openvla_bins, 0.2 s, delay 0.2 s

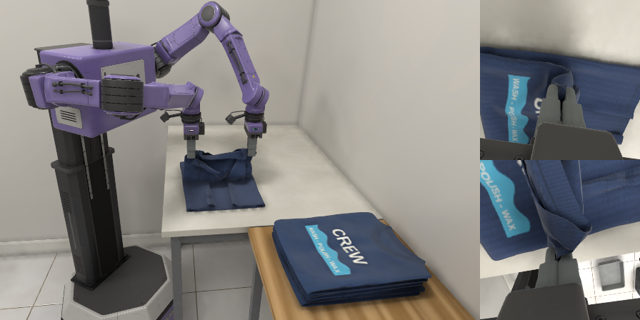R -172 -21 1197, -5 90 44, 15 44 -89, 5. L 41 -30 1242, -5 90 44, 15 44 -89, 7. Base. Camera 638, 6 -90 -44

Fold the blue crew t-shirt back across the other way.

126 131 123 127 132 132 5 127 132 120 128 132 130 14 128 128 133
